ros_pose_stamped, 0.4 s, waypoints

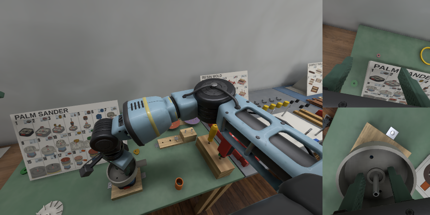R 418 63 106, 2 -2 -100, 69 72 0, 39. L 653 464 369, 56 0 -83, 0 -100 0, 78. Base. Head -16 36. Camera 168 -24 566, 77 -22 -59, -28 -96 0
right_pose: {position: {x: 0.4178, y: 0.0628, z: 0.1064}, orientation: {x: 0.374, y: 0.927, z: -0.005, w: 0.011}}
right_gripper: {position: 0.0385}
left_pose: {position: {x: 0.6531, y: 0.4639, z: 0.3691}, orientation: {x: -0.956, y: 0.000, z: -0.294, w: 0.001}}
left_gripper: {position: 0.0777}
base: {forward: 0.0000, left: 0.0000, turn_left: 0.000}
head: {pan: -0.280, tilt: 0.637}

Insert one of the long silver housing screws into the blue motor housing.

right_pose: {position: {x: 0.4196, y: 0.0588, z: 0.1454}, orientation: {x: 0.374, y: 0.927, z: -0.005, w: 0.012}}
base: {forward: 0.0000, left: 0.0001, turn_left: 0.000}
